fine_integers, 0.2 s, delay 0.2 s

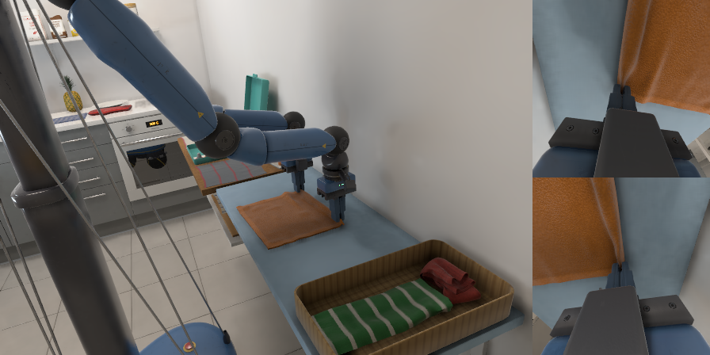R 576 -144 27, 1 0 -100, 100 6 1, 5. L 563 85 26, 1 0 -100, -100 -6 -1, 5. Base. Camera 145 -899 540, 27 88 -40, 93 -34 -11
57637,-14436,2735,21506,22765,115,493,56295,8513,2619,-22747,21522,-123,536,0,0,0

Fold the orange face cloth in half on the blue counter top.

52148,-14472,8594,21015,22043,1373,628,50827,8483,8364,-22006,21002,-1363,679,6,0,1
